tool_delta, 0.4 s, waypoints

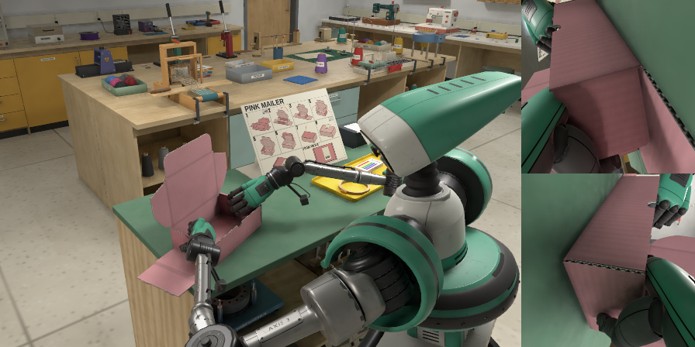R -68 695 1212, -65 64 41, -52 2 -85, 4, tips 14 39 122, 21 58 124, 4 58 124, -12 59 121, -28 59 110. L -198 696 1031, -70 47 54, -57 8 -82, 0, tips 18 -37 108, 19 -51 108, 6 -45 63, -10 -43 56, -22 -42 50. Base. Camera 734, 0 43 90, 100 0 0

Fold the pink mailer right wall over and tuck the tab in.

R496498498500500500497t503526488i499487495m500492497r500495498l501497499 L507502507500498500501t503480486i504516487m500500500r500500500l500500500 B500500500
